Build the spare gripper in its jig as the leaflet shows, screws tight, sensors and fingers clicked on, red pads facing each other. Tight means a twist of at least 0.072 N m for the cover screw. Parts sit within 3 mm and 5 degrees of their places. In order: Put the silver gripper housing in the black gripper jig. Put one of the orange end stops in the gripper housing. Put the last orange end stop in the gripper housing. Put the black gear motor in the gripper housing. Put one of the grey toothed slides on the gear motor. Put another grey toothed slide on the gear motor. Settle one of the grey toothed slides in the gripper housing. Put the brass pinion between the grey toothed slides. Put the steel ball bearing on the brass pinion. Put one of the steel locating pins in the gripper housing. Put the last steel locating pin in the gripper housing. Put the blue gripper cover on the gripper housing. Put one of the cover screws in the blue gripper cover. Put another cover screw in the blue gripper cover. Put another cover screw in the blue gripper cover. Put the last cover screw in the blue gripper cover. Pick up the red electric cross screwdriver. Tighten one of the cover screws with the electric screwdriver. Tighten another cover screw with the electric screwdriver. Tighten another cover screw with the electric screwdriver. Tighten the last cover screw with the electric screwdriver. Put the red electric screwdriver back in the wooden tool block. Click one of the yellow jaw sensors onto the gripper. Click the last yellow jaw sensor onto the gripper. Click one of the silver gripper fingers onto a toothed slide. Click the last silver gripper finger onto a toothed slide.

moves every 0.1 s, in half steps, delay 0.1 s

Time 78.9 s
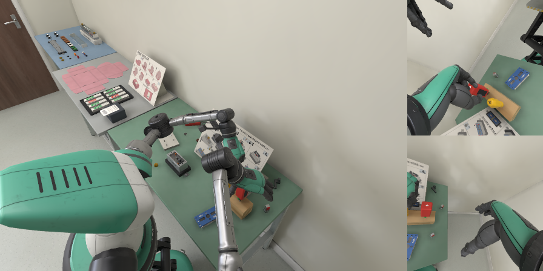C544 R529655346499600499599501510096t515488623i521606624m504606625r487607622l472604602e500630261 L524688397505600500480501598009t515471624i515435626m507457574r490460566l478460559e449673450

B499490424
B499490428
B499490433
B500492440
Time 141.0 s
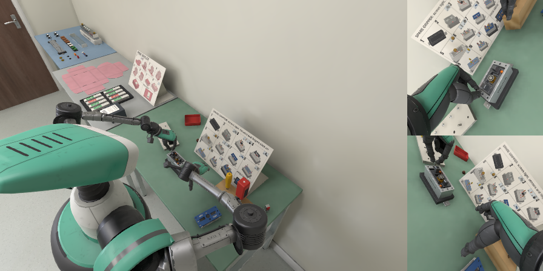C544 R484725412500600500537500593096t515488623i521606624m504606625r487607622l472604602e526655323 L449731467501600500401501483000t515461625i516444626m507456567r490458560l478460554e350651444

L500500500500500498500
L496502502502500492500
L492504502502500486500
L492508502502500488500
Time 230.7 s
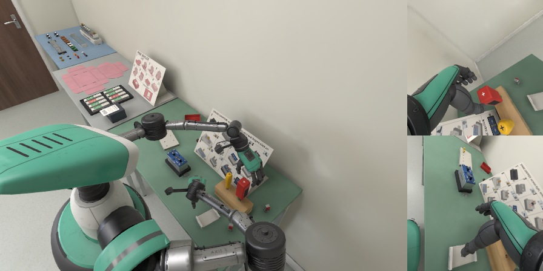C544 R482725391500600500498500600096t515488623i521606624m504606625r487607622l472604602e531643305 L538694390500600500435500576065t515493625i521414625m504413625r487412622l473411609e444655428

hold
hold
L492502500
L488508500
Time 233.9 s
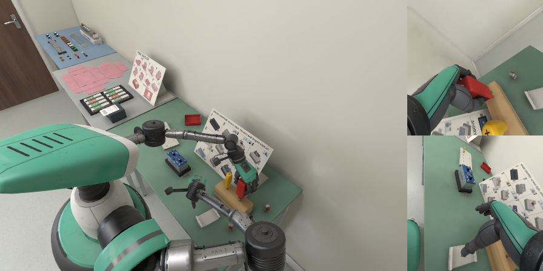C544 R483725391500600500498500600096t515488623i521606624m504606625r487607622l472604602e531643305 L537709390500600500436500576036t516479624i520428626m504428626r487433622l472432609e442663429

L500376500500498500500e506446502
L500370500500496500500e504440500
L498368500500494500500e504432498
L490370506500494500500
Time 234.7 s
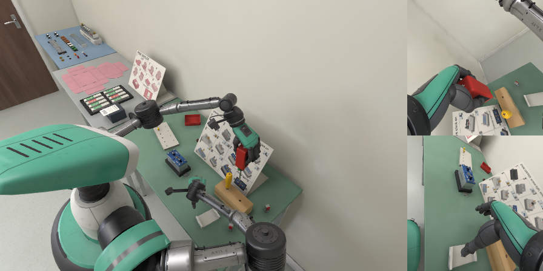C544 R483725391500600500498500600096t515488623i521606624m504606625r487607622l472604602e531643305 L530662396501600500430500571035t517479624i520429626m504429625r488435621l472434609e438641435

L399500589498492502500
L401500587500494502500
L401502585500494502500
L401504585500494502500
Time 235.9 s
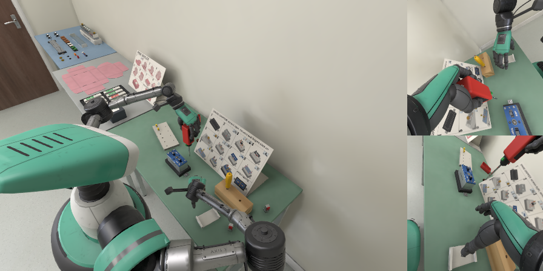C544 R482725392500600500498500600096t515488623i521606624m504606625r487607622l472604602e531643305 L475682445500600500419500559035t512479624i522429626m505427626r487437621l472434609e377653454

L476542520
L488530510
L496516504
Lt507459484i500526491
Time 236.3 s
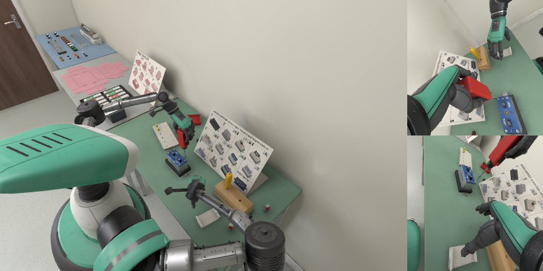C544 R482725391500600500498500600096t515488623i521606624m504606625r487607622l472604602e531643305 L469692449500600500418500558036t513479624i521429626m504427626r487437621l472434609e370655452

hold
hold
hold
L500496498
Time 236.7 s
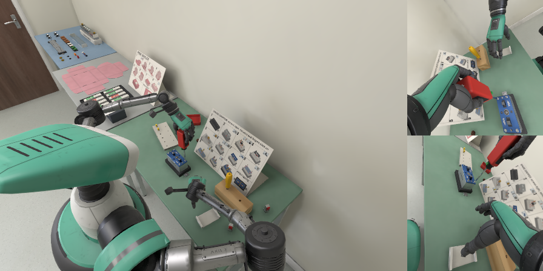C544 R482725391500600500498500600096t515488623i521606624m504606625r487607622l472604602e531643305 L469693450500600500418500558036t514479624i523429626m505428626r487438621l472434609e370655452

hold
L500496498
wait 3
L498502500t507459484r500500501
L498508500
L500512498
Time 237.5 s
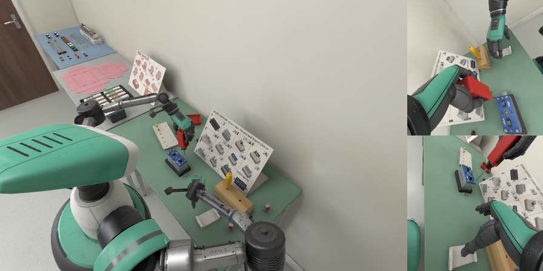C544 R482725391500600500498500600096t515488623i521606624m504606625r487607622l472604602e531643305 L469693450500600500418500558036t514479624i523429626m505428626r487438621l472434609e370655452

L500512498i497526491r500496501
L498512500
L498514500500500502500
Lr500501500
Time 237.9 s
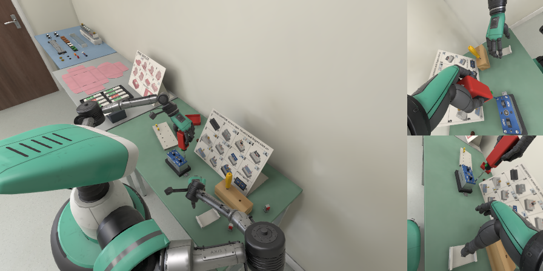C544 R482725391500600500498500600096t515488623i521606624m504606625r487607622l472604602e531643305 L469695449500600500418500558035t516479624i521429626m504428625r487436622l472434609e370656452

hold
hold
L498514502r500498500
hold
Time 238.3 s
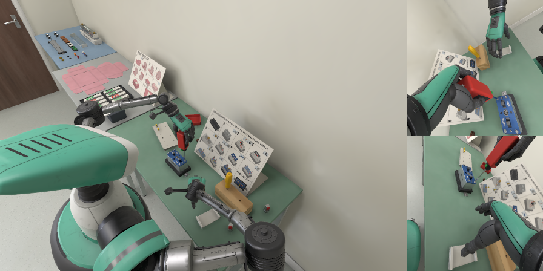C544 R482725391500600500498500600096t515488623i521606624m504606625r487607622l472604602e531643305 L469695449500600500418500557035t518479624i521429626m504429625r487437622l472434609e370656452

L498514500
Lt502459484m500515495r501502500
Lr501504499
L498516502
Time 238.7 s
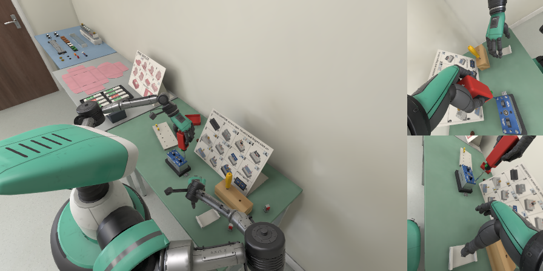C544 R482725391500600500498500600096t515488623i521606624m504606625r487607622l472604602e531643305 L469695449500600500418500557035t518479624i521429626m504429625r487435622l472434609e370656452

Lr500499500
L498514502
hold
Lt501459484r500502499
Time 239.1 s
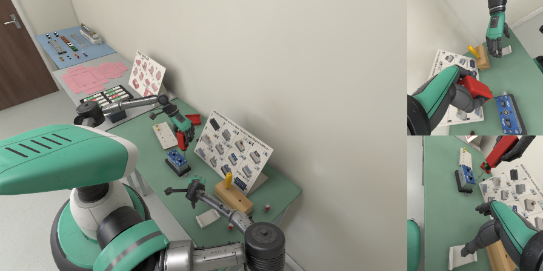C544 R482725391500600500498500600096t515488623i521606624m504606625r487607622l472604602e531643305 L469695449500600500418500557035t517479624i521429626m504429625r487436622l472434609e370656452

hold
L500514500
L498516500
Lt501459484r501503500
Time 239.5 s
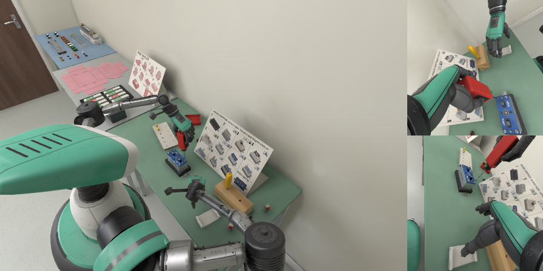C544 R482725391500600500498500600096t515488623i521606624m504606625r487607622l472604602e531643305 L469695449500600500418500557035t517479624i521429626m504429625r487436622l472434609e370656452

L498514502
hold
Lr500498500
hold
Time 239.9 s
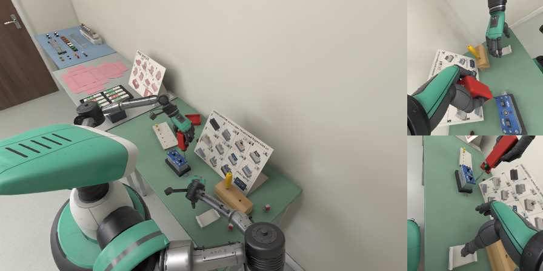C544 R482725391500600500498500600096t515488623i521606624m504606625r487607622l472604602e531643305 L469695449500600500418500557035t516479624i521429626m504429625r487436622l472434609e370656452

L498516500
Lr501504499
hold
hold
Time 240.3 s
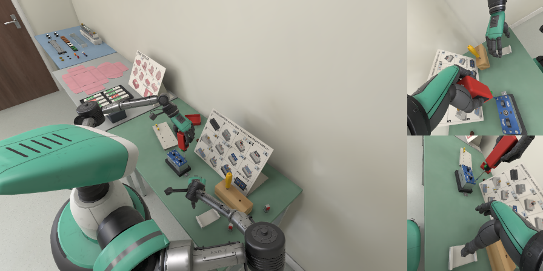C544 R482725391500600500498500600096t515488623i521606624m504606625r487607622l472604602e531643305 L469696449500600500418500557035t516479624i521429626m504429626r487435622l472434609e370656452

Lt501459484r501501500
hold
Lt498459484r500498500
L498516500
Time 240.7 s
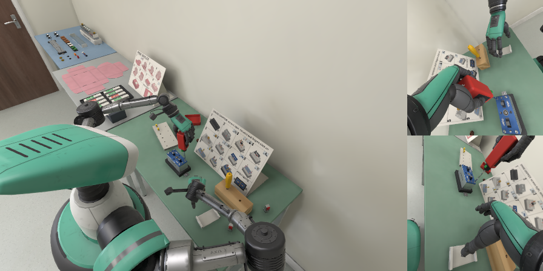C544 R482725391500600500498500600096t515488623i521606624m504606625r487607622l472604602e531643305 L469696449500600500418500557035t520479624i520428626m503430625r488437622l472434609e370656452

Lt492459484m501512496r500499500
L498514498t488460484m501510496r500506498
Lt484460484i502528491m502508497
Lt482460484r500504499
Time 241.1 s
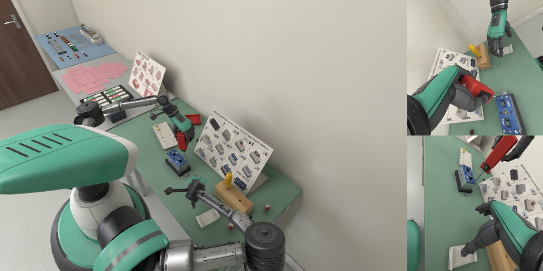C544 R482725391500600500498500600096t515488623i521606624m504606625r487607622l472604602e531643305 L469696450500600500417500556032t528478624i518428625m503434624r488439621l472434609e369656452

Li502528490r500498501
L498516498
Lt482460483r500496501
hold
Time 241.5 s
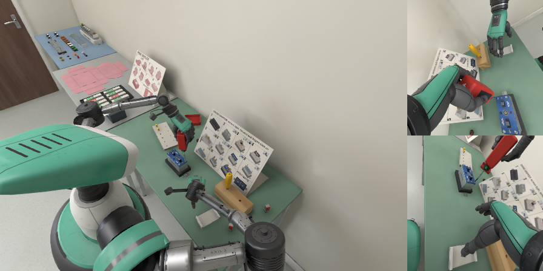C544 R482725391500600500498500600096t515488623i521606624m504606625r487607622l472604602e531643305 L469696450500600500417500555032t527478624i517428625m504433625r488438621l472434609e369656452

Lr500500499
Li503529490m501509496r500503499
Lr500504499
L498514498500504502500
L498510498500492502500i502529490r500499500
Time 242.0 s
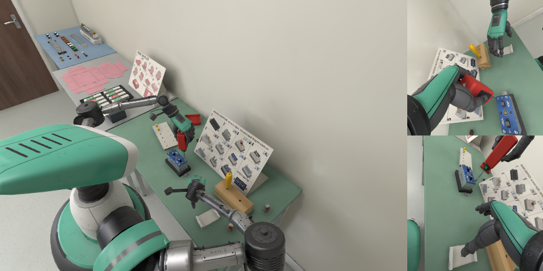C544 R482725391500600500498500600096t515488623i521606624m504606625r487607622l472604602e531643305 L469696450500600500416500555033t527478624i519428625m504433624r488440620l472434609e369656452

L498504498500478502500
L498498498500470500500
L500492500500468500500t484460483i500527491r500502500
L500488500500466500500
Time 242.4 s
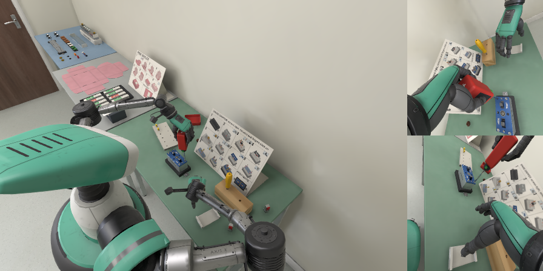C544 R482725391500600500498500600096t515488623i521606624m504606625r487607622l472604602e531643305 L469696449499600500407499537035t521479624i522428626m504430625r487437621l472434609e366655451

L500484500500466500500
L502486500502468498500t491460484i499525492m501514496
L502490498502472498500
L500494496500474500500m501515495r501503499
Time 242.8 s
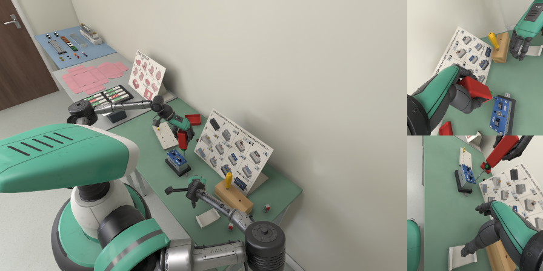C544 R482725392500600500498500600096t515488623i521606624m504606625r487607622l472604602e531643305 L469695450500600500400500509035t509479624i522430625m505428626r487436622l472434609e362653450

L500494498500474500500
L500496500502476500500t502460485i499522493
L500496500502478502500t505460486i499521493r501506498
L500496498500480502500t508460486r501507498
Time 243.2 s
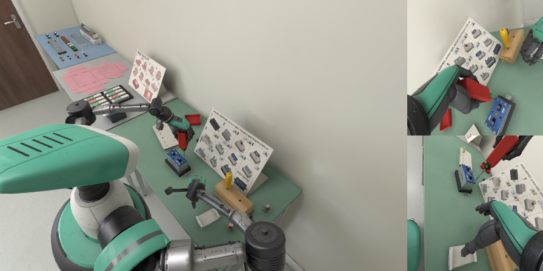C544 R483725391500600500498500600096t515488623i521606624m504606625r487607622l472604602e531643305 L470695450500600500401500489034t502479623i523432625m507427626r487435622l472434609e361653449

L498496498500484502500t511460486i498519493m498517494
L498498498500490500500t514460486
Lt515460485r501504498
hold
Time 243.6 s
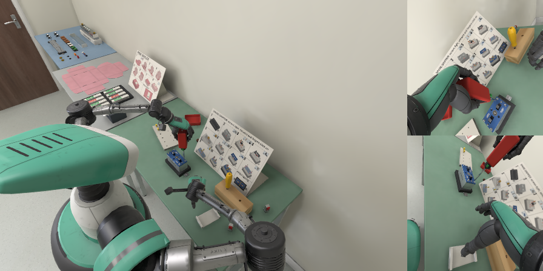C544 R482725391500600500498500600096t515488623i521606624m504606625r487607622l472604602e531643305 L469695450500600500402500481035t506480624i524432625m506427626r487438621l472434609e361653449

Lt512459485i497520493r500502499
Lt510459485i497522493r500503499
L500496498500492500500
L500494498500484500500t509459485i498524492r501501500
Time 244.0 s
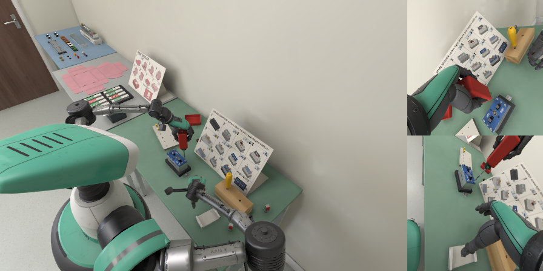C544 R482725391500600500498500600096t515488623i521606624m504606625r487607622l472604602e531643305 L469695450500600500402500480036t511479624i522430626m505428625r487439620l472434609e361653449

L500494500502482500500r500499500
L500494500502482500500
L500494498500482500500
L500494498500482500500
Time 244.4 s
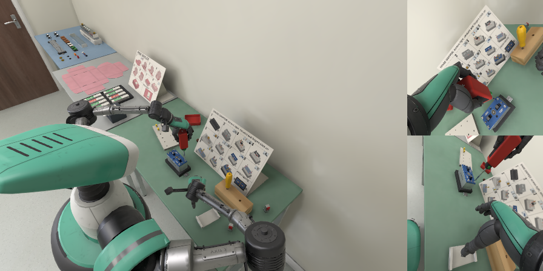C544 R482725391500600500498500600096t515488623i521606624m504606625r487607622l472604602e531643305 L469694449500600500406500467036t514479624i522429626m505428625r487439620l472434609e362653450

L500494500500482500500t507459484m500515495r501501500
L500494500500482500500
L500494498
Lr500498501
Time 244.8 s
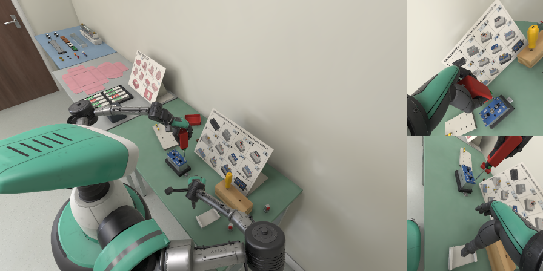C544 R482725391500600500498500600096t515488623i521606624m504606625r487607622l472604602e531643305 L470693449500600500411500455036t516480624i522429626m505429625r488440620l472434609e363653450

hold
hold
L494480506500502500500
L486462516500508500500r500497500
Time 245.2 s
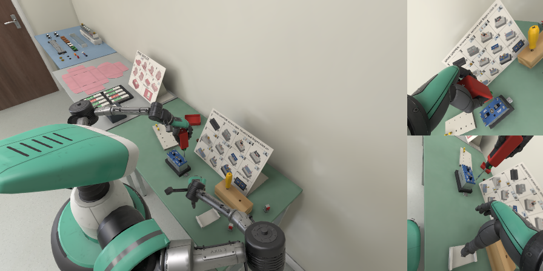C544 R482725391500600500498500600096t515488623i521606624m504606625r487607622l472604602e531643305 L469692450500600500410500456035t516480624i522429626m505429625r488440621l472434609e363653450

L470452534500516502500
L454454550500522502500
L447474563500526500500r500502499
L445498563502526500500
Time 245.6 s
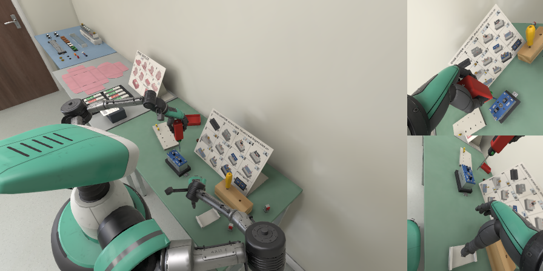C544 R483725391500600500498500600096t515488623i521606624m504606625r487607622l472604602e531643305 L462684458499600500406499467035t516480624i522429626m505429625r488438620l472434609e357650448

L453518554502522500500
L464528540500518500500
L480530524500510502500
L490526512500504502500
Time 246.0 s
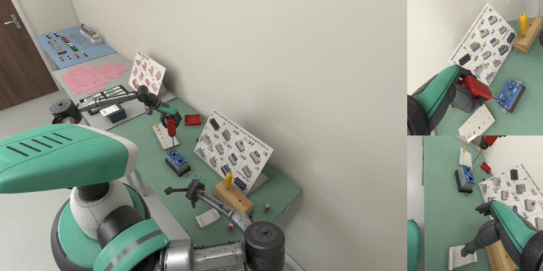C544 R482725391500600500498500600096t515488623i521606624m504606625r487607622l472604602e531643305 L453690469499600501402499483035t516480624i522429626m505429625r487440620l472434609e349648443

L496514502500502500500
hold
hold
L500500500498500500500
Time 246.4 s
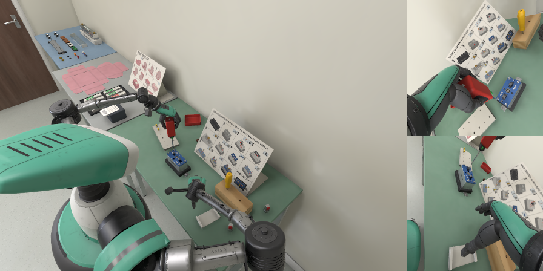C544 R482725391500600500498500600096t515488623i521606624m504606625r487607622l472604602e531643305 L453692470499600501401499483035t516480624i522429626m505429625r487440620l472434609e348648443

L502504502
L502506502496500498500
L502504502496500498500
hold
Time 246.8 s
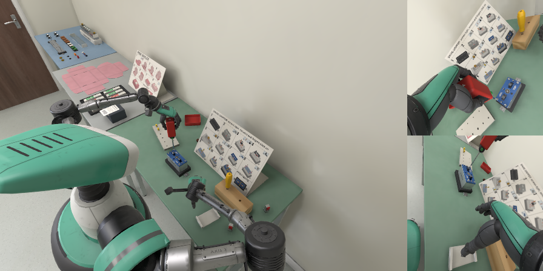C544 R482725391500600500498500600096t515488623i521606624m504606625r487607622l472604602e531643305 L453693470500600498401499484035t516480624i522429626m505429625r487440620l472434609e349648443

L500500498
hold
Lt504459484i499526491r500500501
hold
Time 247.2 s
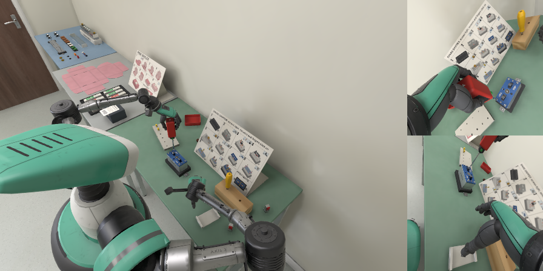C544 R482725391500600500498500600096t515488623i521606624m504606625r487607622l472604602e531643305 L453694470500600498401499484035t516480624i522429626m505429625r487440620l472434609e349648443

hold
L500500500i497525491r500497501
L500506500
L500510498
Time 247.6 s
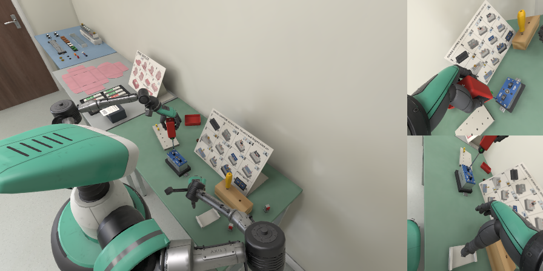C544 R482725391500600500498500600096t515488623i521606624m504606625r487607622l472604602e531643305 L453695470500600498401499484035t516480624i522429626m505429625r487438621l472434609e349648443

L500510498
L498512498r500499500
L498514500
hold
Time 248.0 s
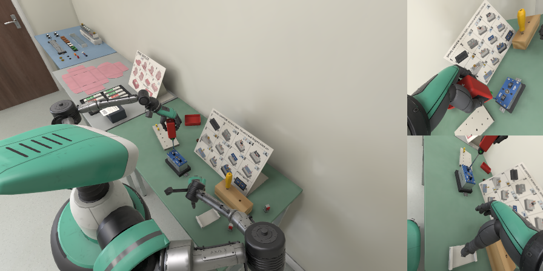C544 R482725391500600500498500600096t515488623i521606624m504606625r487607622l472604602e531643305 L453695470500600498401500484035t516479624i521429626m505429625r487439621l472434609e349648443

Li499526491r501500500
L500514500
hold
L498514500
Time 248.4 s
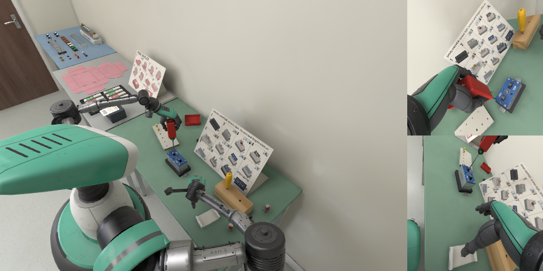C544 R482725391500600500498500600096t515488623i521606624m504606625r487607622l472604602e531643305 L453695470500600498401500483035t516479624i522429626m505429625r488439621l472434609e349648443

hold
hold
L498514500
hold
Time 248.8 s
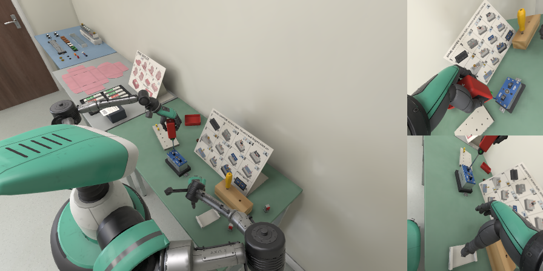C544 R482725391500600500498500600096t515488623i521606624m504606625r487607622l472604602e531643305 L453695470500600498401500483035t516479624i522429626m505429625r488439621l472434609e349648443

L498514500r500501500
hold
hold
L498516500
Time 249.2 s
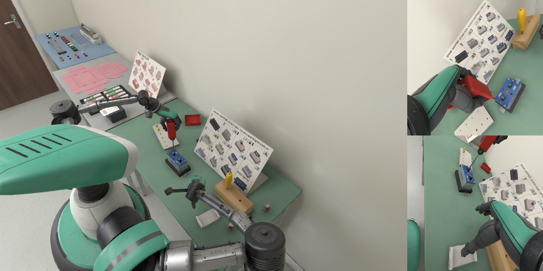C544 R482725391500600500498500600096t515488623i521606624m504606625r487607622l472604602e531643305 L453696470500600498401500483035t516479624i522429626m505429625r488439621l472434609e349648443

Lr500499500
L498514500
hold
Lr500501500
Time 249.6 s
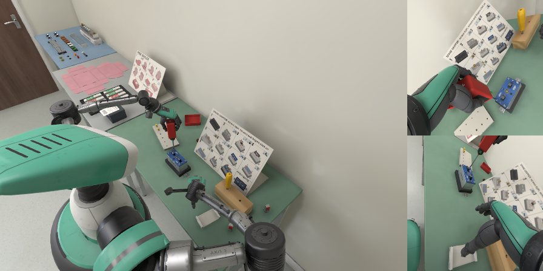C544 R482725391500600500498500600096t515488623i521606624m504606625r487607622l472604602e531643305 L453696470500600498401500483035t516479624i522429626m505429625r488439621l472434609e349648443

L500514502
hold
L498516500r501499500
hold
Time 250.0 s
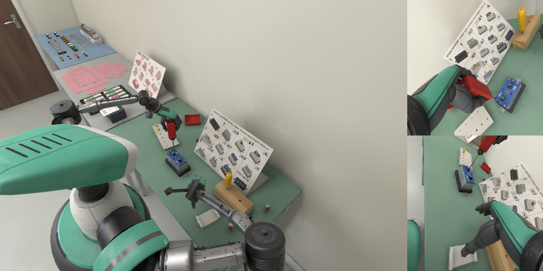C544 R482725391500600500498500600096t515488623i521606624m504606625r487607622l472604602e531643305 L453696470500600498401500483035t516480624i522429626m505429625r487439621l472434609e349648444

L498514500
Lr500502499
hold
L500514500t496460485i499528490m500512496r500496502
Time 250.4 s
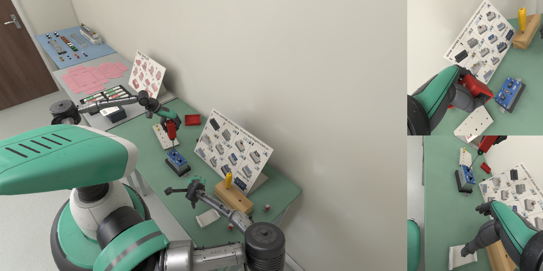C544 R482725391500600500498500600096t515488623i521606624m504606625r487607622l472604602e531643305 L453696470500600498402500483034t525479624i520428626m504432624r488443619l472434609e349648443

Lt488460485m500507498
L502514494t481460485i502528490r500499501
hold
L500516496t479460484r499499500
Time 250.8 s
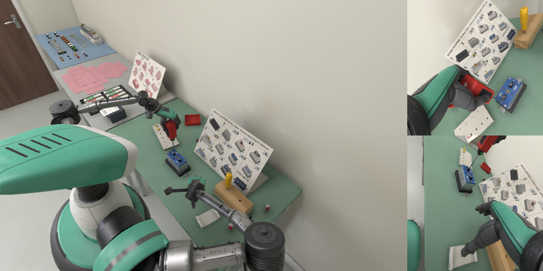C544 R482725391500600500498500600096t515488623i521606624m504606625r487607622l472604602e531643305 L453696470501600499402501481031t532478624i517429625m503436624r488439621l472434609e348648443

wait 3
L500516498t479460484i503528491m502505498r500501500
hold
hold
Li502527491r500499500
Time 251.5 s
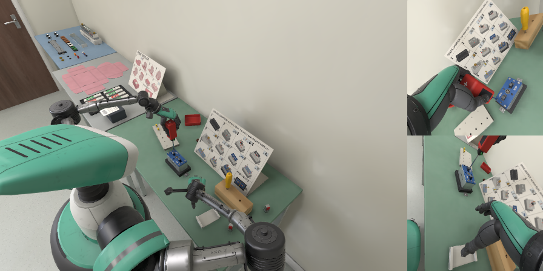C544 R482725391500600500498500600096t515488623i521606624m504606625r487607622l472604602e531643305 L453696470501600499402501480031t531478624i518428625m504435624r487439621l472434609e348648443

hold
hold
L500512498498500502500t479459483i502528490r500501500
L500508498498484502500
L500502498498474502500
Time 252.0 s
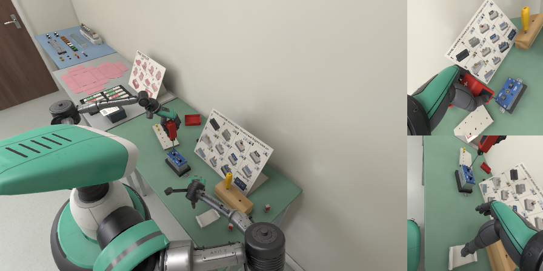C544 R482725391500600500498500600096t515488623i521606624m504606625r487607622l472604602e531643305 L453696470501600498403500477032t530478624i519428625m504434624r487438621l472434609e348648443

L502496498500470502500
L502490500500468502500t483460483i501528491r500498500
L502486502500466500500
L502484502502468500500t487459483i500527491m501511496r501500500
